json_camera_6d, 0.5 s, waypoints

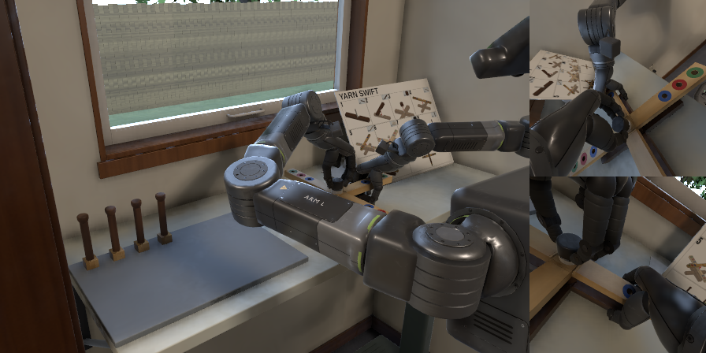R 264 63 1192, -14 95 27, -61 -30 74, 30, tips 15 23 124, 20 68 125, 4 68 125, -13 68 121, -27 65 109. L 181 13 1104, 0 92 38, -87 19 -46, 24, tips 15 -26 124, 24 -64 125, 6 -65 125, -10 -42 56, -22 -42 51. Base. Camera 1406, -1 -93 -37
{"right": {"position": [0.264, 0.063, 1.192], "rotation": [-0.781, 0.065, -0.621, -0.610, -0.296, 0.735], "gripper": 0.030, "thumb": [0.015, 0.023, 0.124], "index": [0.020, 0.068, 0.125], "middle": [0.004, 0.068, 0.125], "ring": [-0.013, 0.068, 0.121], "little": [-0.027, 0.065, 0.109]}, "left": {"position": [0.181, 0.013, 1.104], "rotation": [0.500, 0.332, -0.800, -0.866, 0.189, -0.463], "gripper": 0.024, "thumb": [0.015, -0.026, 0.124], "index": [0.024, -0.064, 0.125], "middle": [0.006, -0.065, 0.125], "ring": [-0.010, -0.042, 0.056], "little": [-0.022, -0.042, 0.051]}, "base": [0.000, 0.000, 0.000]}

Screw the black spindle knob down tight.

{"right": {"position": [0.266, 0.063, 1.193], "rotation": [-0.782, 0.064, -0.620, -0.607, -0.298, 0.736], "gripper": 0.015, "thumb": [0.017, 0.057, 0.112], "index": [0.020, 0.047, 0.117], "middle": [0.005, 0.059, 0.121], "ring": [-0.012, 0.064, 0.120], "little": [-0.027, 0.065, 0.109]}, "left": {"position": [0.180, 0.013, 1.103], "rotation": [0.211, 0.367, -0.906, -0.977, 0.081, -0.195], "gripper": 0.028, "thumb": [0.016, -0.024, 0.124], "index": [0.024, -0.067, 0.126], "middle": [0.006, -0.068, 0.126], "ring": [-0.011, -0.042, 0.056], "little": [-0.021, -0.041, 0.052]}, "base": [0.000, 0.000, 0.000]}
